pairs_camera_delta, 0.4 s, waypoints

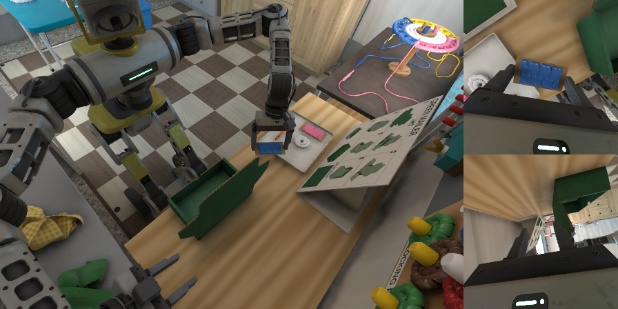R -104 245 484, 58 -15 80, -69 -61 39, 50. L 126 -28 765, -3 78 63, -100 2 -8, 99. Base. Camera 687, 6 -57 -82

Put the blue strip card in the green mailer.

R: position x=+0 y=+0 z=+0 | L: position x=-77 y=+30 z=-46 rotation rx=+1.7 ry=-16.2 rz=-23.1 grip=-6 | base forward=+0 left=+0 turn_left=+0.0
